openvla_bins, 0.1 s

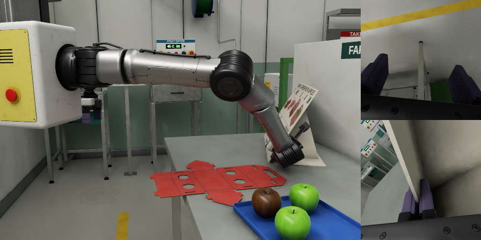R 351 91 1113, 15 -6 99, 85 51 -10, 3. L -422 -5 1493, 2 98 18, 23 -18 96, 94. Base. Camera 1209, -2 -98 -18

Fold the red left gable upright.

129 128 129 128 127 128 0 128 128 128 128 128 128 255 128 128 128
